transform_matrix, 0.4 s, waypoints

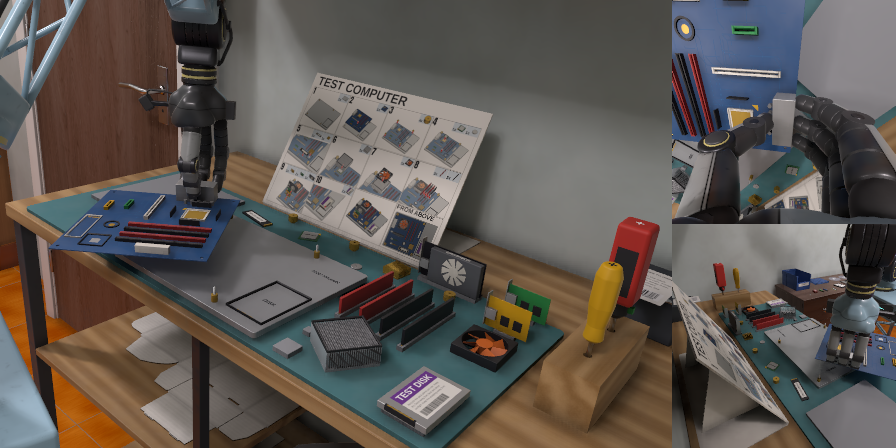R 560 432 105, -5 -6 -100, 65 76 -8, 22, tips 0 -24 176, 30 21 177, 0 21 177, -30 21 176. Base. Camera 79 -598 514, 57 72 -39, 80 -59 8
matrix: -0.760 0.648 -0.052 0.560 0.650 0.757 -0.057 0.432 0.002 -0.077 -0.997 0.105; gripper: 0.022; thumb: 0.000 -0.024 0.176; index: 0.030 0.021 0.177; middle: 0.000 0.021 0.177; ring: -0.030 0.021 0.176
base: 0.000 0.000 0.000

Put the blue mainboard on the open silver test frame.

matrix: -0.914 0.404 -0.043 0.562 0.407 0.909 -0.087 0.425 0.004 -0.097 -0.995 0.105; gripper: 0.007; thumb: 0.000 0.006 0.161; index: 0.030 0.009 0.173; middle: 0.000 0.009 0.173; ring: -0.030 0.011 0.174
